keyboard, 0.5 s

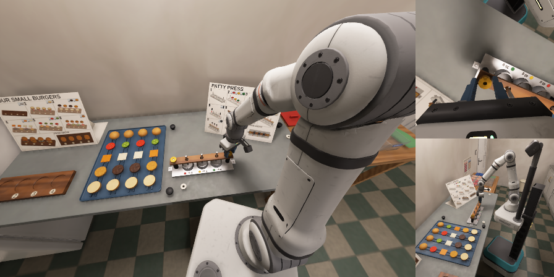R 109 584 372, 0 100 0, -80 0 -60, 36. Base. Head 15 52. Camera 684, 0 78 62, 100 0 0

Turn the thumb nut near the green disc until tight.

> q60
